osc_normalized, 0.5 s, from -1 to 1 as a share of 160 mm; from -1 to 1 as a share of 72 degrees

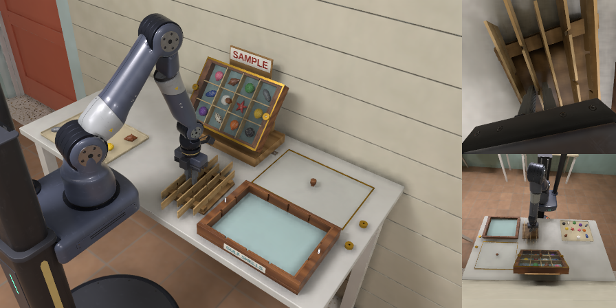R 398 -90 832, 0 1 -100, 6 -100 -1, 16. Base. Camera -460 -880 1840, 64 47 -61, 61 -79 3

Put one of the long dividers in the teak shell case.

[0.000, -0.001, -0.010, 0.000, 0.000, 0.000, 0.98, 0.000, 0.000, 0.000]
